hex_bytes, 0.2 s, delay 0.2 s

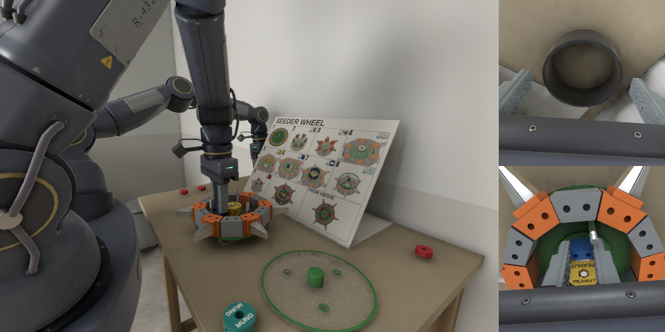R -75 227 526, 0 100 0, -54 0 84, 23. L 56 249 928, 11 99 -7, 47 1 88, 110. Base. Camera 300, 0 24 97, 100 2 0

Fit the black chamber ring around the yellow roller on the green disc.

7FF80183D800800800FFB80B803830800800800000800800800
